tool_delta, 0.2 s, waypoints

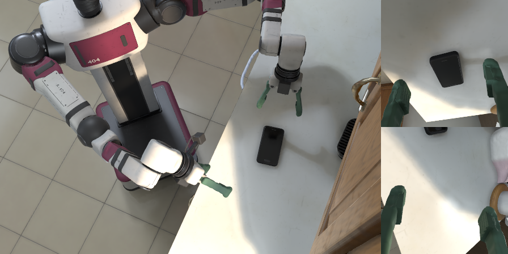R -25 1225 353, 63 77 -9, 50 -50 -71, 100. L 166 1263 581, -10 91 -39, 97 0 -25, 100. Camera 1355, -7 92 38, 100 8 0

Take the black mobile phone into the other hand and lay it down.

R499500500500500500500 L510500479501500500500
